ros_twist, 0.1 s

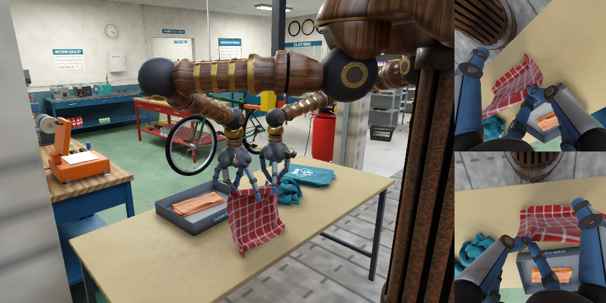R 563 -84 259, -1 0 -100, 77 64 -1, 0, tips 0 -9 178, 116 0 177, -2 9 179, -116 0 177. L 562 158 290, 0 0 -100, -9 100 0, 0, tips 0 5 178, 116 0 177, -11 -4 181, -115 0 177. Base. Camera -267 910 789, 72 -62 -29, -66 -75 -3

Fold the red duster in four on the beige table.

right_twist: {linear: {x: 0.092, y: -0.001, z: -0.103}, angular: {x: 0.00, y: 0.00, z: 0.00}}
right_gripper: {position: 0.000}
right_thumb: {thumb_x: 0.000, thumb_y: 0.000, thumb_z: 0.000}
right_index: {index_x: 0.000, index_y: 0.000, index_z: 0.000}
right_middle: {middle_x: 0.000, middle_y: 0.000, middle_z: 0.000}
right_ring: {ring_x: 0.000, ring_y: 0.000, ring_z: 0.000}
left_twist: {linear: {x: 0.087, y: 0.000, z: -0.100}, angular: {x: 0.00, y: 0.00, z: 0.00}}
left_gripper: {position: 0.000}
left_thumb: {thumb_x: 0.000, thumb_y: 0.000, thumb_z: 0.000}
left_index: {index_x: 0.000, index_y: 0.000, index_z: 0.000}
left_middle: {middle_x: 0.000, middle_y: 0.000, middle_z: 0.000}
left_ring: {ring_x: 0.000, ring_y: 0.000, ring_z: 0.000}
cmd_vel: {linear: {x: 0.000, y: 0.000}, angular: {z: 0.00}}
